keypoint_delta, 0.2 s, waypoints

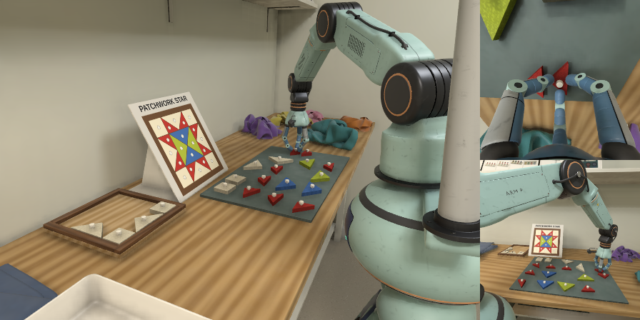R 226 382 1272, 1 100 0, -59 1 81, 22, tips 0 -19 146, 16 10 147, -16 9 146. Base. Camera 419, 0 33 95, 100 -1 0

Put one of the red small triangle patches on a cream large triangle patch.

R500500500495500507505500493t500505500i496497500m504498500
